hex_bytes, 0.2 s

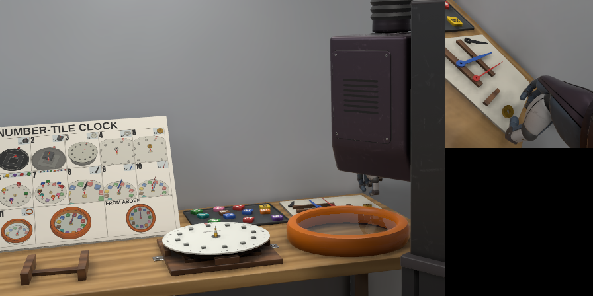R 350 454 1830, 0 100 -1, -23 1 97, 21, tips 13 16 91, 14 63 92, 5 37 62, -8 33 55, -18 33 50. Base. Camera 1276, -1 17 99, 100 4 0

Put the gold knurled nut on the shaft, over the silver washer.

7E180B83880280781FBBF800800800800800800800800800800800800800800800800800800
